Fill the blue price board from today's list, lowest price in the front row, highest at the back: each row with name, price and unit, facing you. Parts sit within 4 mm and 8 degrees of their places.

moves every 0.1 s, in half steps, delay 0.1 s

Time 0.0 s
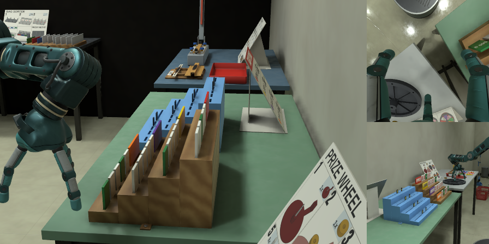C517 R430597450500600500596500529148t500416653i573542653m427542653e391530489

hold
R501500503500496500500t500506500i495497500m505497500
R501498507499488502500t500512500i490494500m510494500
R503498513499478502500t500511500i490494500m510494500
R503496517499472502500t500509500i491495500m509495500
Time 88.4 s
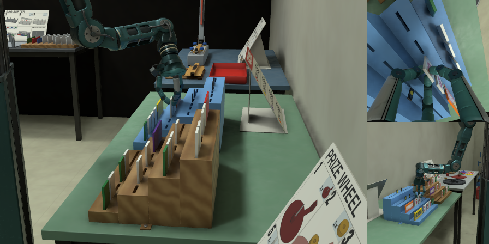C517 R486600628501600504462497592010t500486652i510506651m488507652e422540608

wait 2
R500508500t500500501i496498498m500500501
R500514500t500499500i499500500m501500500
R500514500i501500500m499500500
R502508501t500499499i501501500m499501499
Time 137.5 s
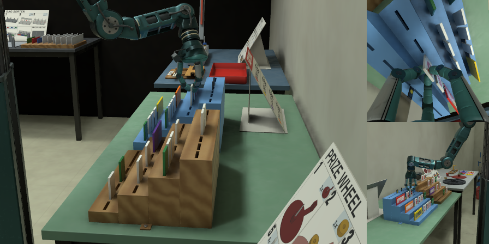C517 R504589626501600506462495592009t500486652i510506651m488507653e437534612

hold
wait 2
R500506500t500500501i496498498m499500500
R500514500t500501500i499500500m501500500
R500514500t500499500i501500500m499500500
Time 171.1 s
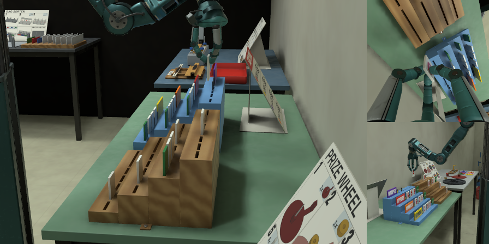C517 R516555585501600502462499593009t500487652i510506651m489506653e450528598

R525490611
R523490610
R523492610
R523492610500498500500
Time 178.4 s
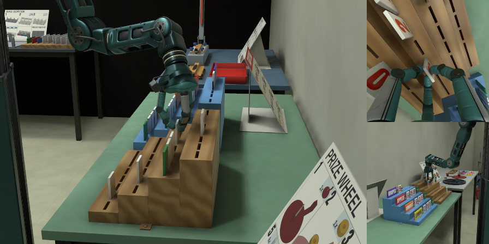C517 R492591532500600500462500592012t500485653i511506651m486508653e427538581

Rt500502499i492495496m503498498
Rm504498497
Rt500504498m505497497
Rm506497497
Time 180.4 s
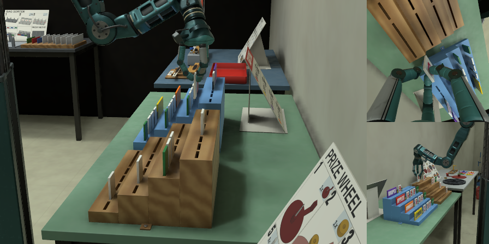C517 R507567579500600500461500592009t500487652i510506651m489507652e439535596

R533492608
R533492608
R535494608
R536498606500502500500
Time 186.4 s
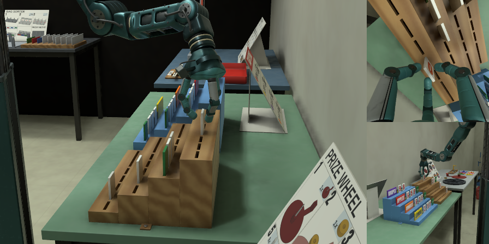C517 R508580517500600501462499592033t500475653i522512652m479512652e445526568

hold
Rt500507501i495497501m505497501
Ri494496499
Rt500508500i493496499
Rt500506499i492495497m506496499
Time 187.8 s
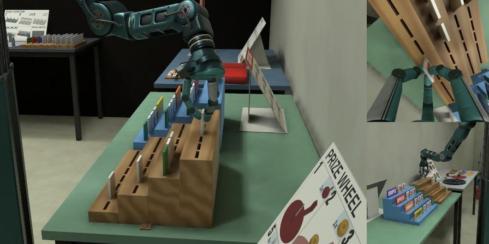C517 R508580517500600500462500592010t500486653i510506651m488507653e445526568

R500484500
R501466503
R505448521
R511444544
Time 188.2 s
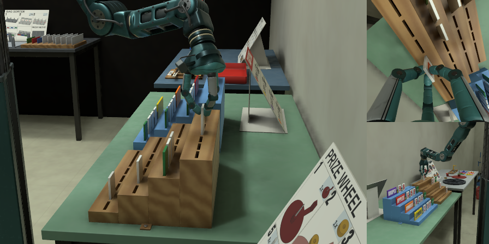C517 R508574519500600500462500592009t500487652i510506651m489506652e445526569

R518456574499498502500
R519474599
R519492613
R517500616
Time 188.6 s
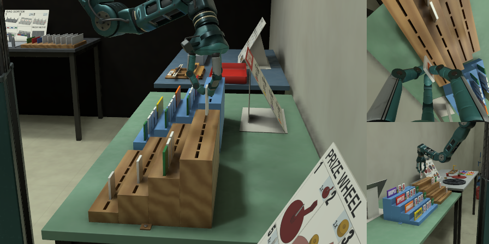C517 R512567537500600500461500592009t500487652i510506651m489506652e446528577

R516504615
R516504615503500499500
R516504614
R516504614
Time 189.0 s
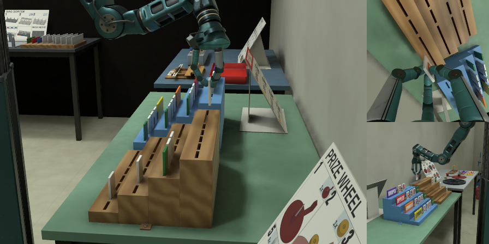C517 R515568561500600500461500592009t500487652i510506651m489506652e446530588

R516506615
R516506615
R514504615
R510506613502502501500
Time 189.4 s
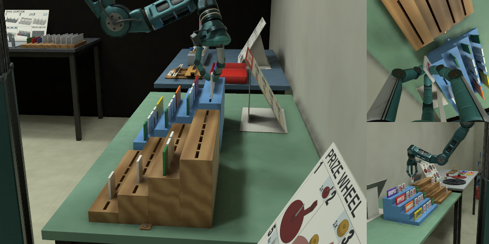C517 R518569585500600500461500592009t500487652i510506651m489506652e448530598

R508508607
R508508600
R504508585
R501512568
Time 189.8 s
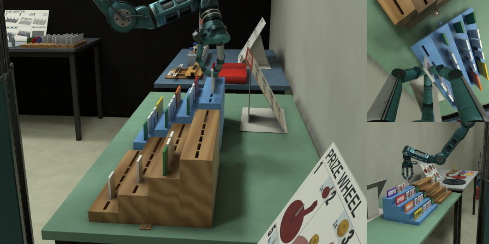C517 R519571604500600500462500593009t500487652i510506651m489506652e449528605

R502518541
R500520518
R500514504
hold
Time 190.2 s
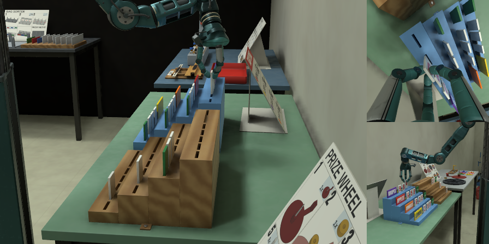C517 R520574612500600501462499593009t500487652i510506651m489506652e450527610

hold
hold
hold
R501502498501500503500
R501504498503500504500
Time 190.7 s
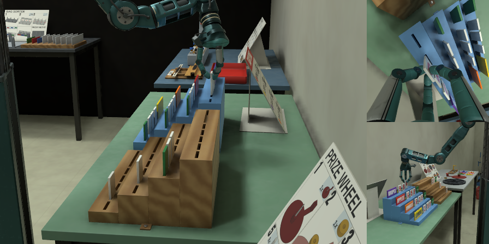C517 R520575612500600501462499593009t500487652i510506651m489506652e450527610

R503506499503500504500
R503508499
R502510501
R500512500
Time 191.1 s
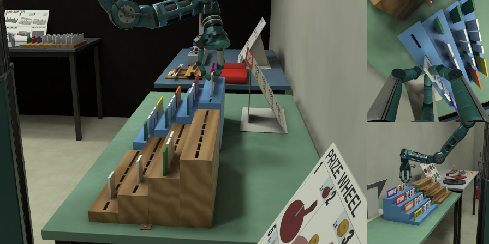C517 R520577611498600502462497592009t500487652i510506651m489506652e451526609

hold
hold
hold
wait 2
R500508500t500499500i496498498m499500500
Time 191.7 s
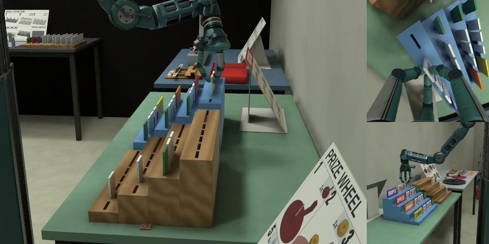C517 R520577611498600502462497592009t500487652i510506651m489506652e451526609

R500514500t500501500i499500500m501500500
R500514500t500499500i501500500m499500500
R500508500t500499500i501501500m499501500
Rt500497500i502501500m498501500
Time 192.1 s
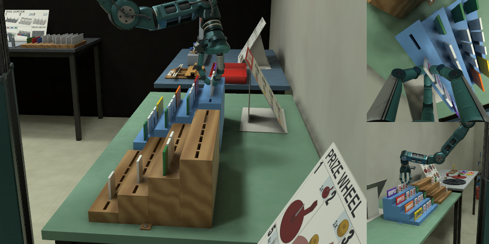C517 R520580611498600502462497592012t500486652i512507652m488507653e451526609

R500498500t500497500i502501500m497502500
R500486500t500491500i508505500m492505500
R499474497t500492500i508505500m492505500
R495470475
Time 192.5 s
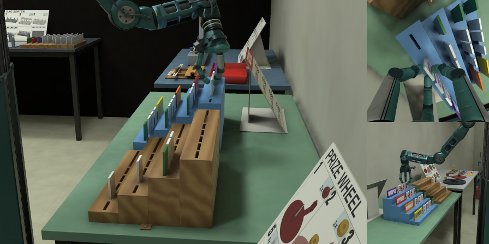C517 R520577611498600502462497592026t500478652i518510652m482511652e451526609

R488474449t500497500
R482482421
R477490403499498502500
R475498393497498501500
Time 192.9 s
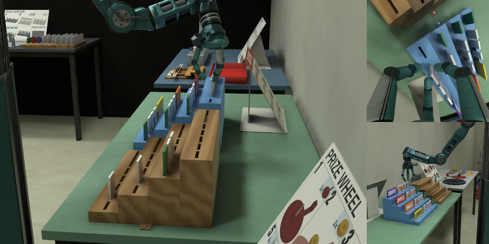C517 R517573597498600502462497592033t500475652i521512652m478512653e447529603

R473506394498498499500
R473510394498498499500
R472510396498498499500
R472510396498498499500
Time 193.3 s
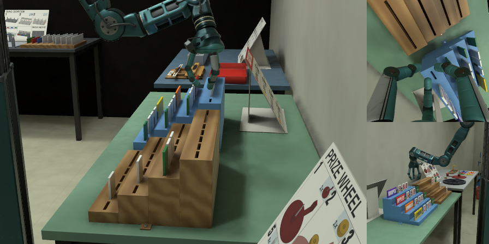C517 R511575575498600501460498592033t500475652i521512652m478512653e441533594

R473512394498498499500
R473512394
R472512396
R473510394496500498500
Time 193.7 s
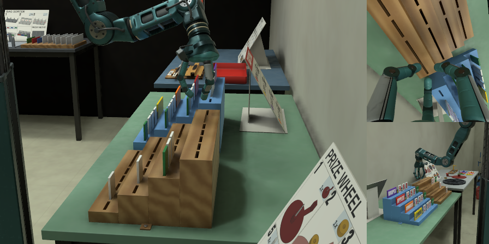C517 R506577555498600501459498591033t500475652i521512652m478512653e438535588

R473510394
R472510396
R473510394
R475510395
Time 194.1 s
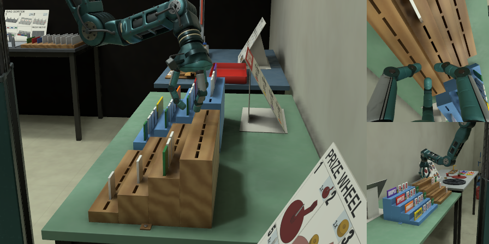C517 R500579531499600500459500591033t500475652i521512652m478512653e436534577

R473510394498502499500
R473510394
R472510396499502497500
R472510396
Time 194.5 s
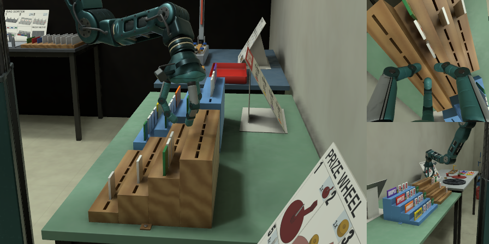C517 R495581512499600500460500592033t500475652i521512652m478512653e436531570

R471510398500502500500
R472514405
R474518415498502499500
R475526434
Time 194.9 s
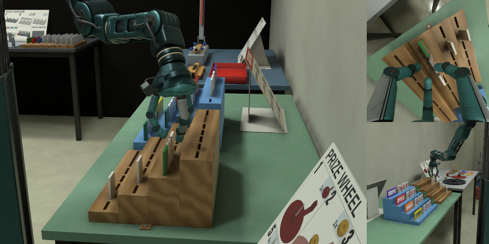C517 R488585489500600501461499592033t500475652i521512652m478512653e438523554

R479528453
R488528476
R496524491
R502516501
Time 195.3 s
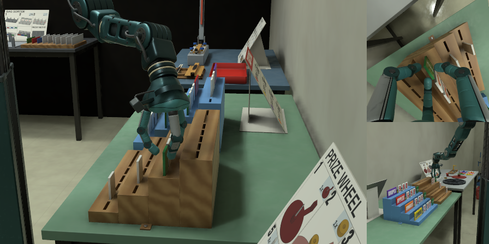C517 R485591482500600500462500592033t500475652i521512652m478512653e438519549

hold
hold
R499500502
hold
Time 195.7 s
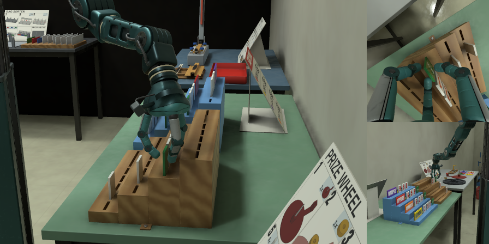C517 R485591482500600500462500592033t500475652i521512652m478512653e438519549

hold
Rt500506502i495497501m505497501
Ri494496500
Rt500507501i493496499
Rt500507499i492495497m507496499
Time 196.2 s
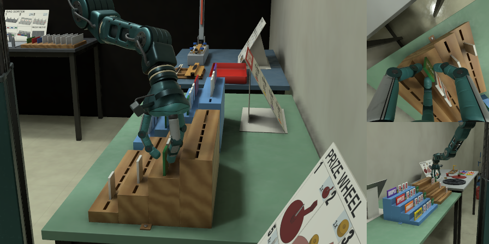C517 R485591483500600500462500592026t500479654i518510653m481511654e438519549

Ri492495497
Ri492496497
Ri493496497
Rt500502499i492495497m502499499
